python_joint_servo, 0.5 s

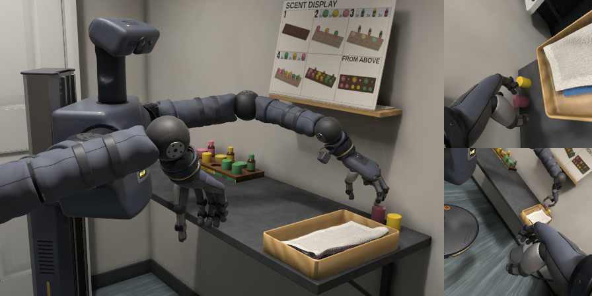R joints 84 105 -63 130 128 -76 -39, 304 -324 973, 0 0 -100, 39 92 0, 62, tips 15 9 125, 21 85 125, 4 85 126, -13 86 122, -27 88 109. L joints 98 27 -102 73 67 -57 28, 716 151 883, 11 28 -95, -92 39 0, 55, tips 15 -12 124, 24 -82 125, 7 -82 125, -10 -41 66, -21 -39 60. Torso joints 567. Base. Camera 436 -1190 1342, -9 97 -24, 100 9 1
right.servo_j([1.460, 1.830, -1.097, 2.277, 2.238, -1.318, -0.676])
right.gripper.move(0.062)
right.move_thumb(0.015, 0.009, 0.125)
right.move_index(0.021, 0.085, 0.125)
right.move_middle(0.004, 0.085, 0.126)
right.move_ring(-0.013, 0.086, 0.122)
right.move_little(-0.027, 0.088, 0.109)
left.servo_j([1.706, 0.464, -1.781, 1.272, 1.168, -0.998, 0.480])
left.gripper.move(0.055)
left.move_thumb(0.015, -0.012, 0.124)
left.move_index(0.024, -0.082, 0.125)
left.move_middle(0.007, -0.082, 0.125)
left.move_ring(-0.010, -0.041, 0.066)
left.move_little(-0.021, -0.039, 0.060)
torso.move(0.567)
base.move(0.000, 0.000, 0.000)

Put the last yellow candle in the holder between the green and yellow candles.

right.servo_j([1.460, 1.831, -1.098, 2.277, 2.238, -1.317, -0.677])
right.move_index(0.021, 0.086, 0.125)
right.move_middle(0.004, 0.086, 0.126)
left.servo_j([1.633, 0.256, -1.730, 0.893, 1.233, -0.936, 0.281])
left.gripper.move(0.056)
left.move_thumb(0.015, -0.011, 0.124)
base.move(0.000, 0.000, -0.001)
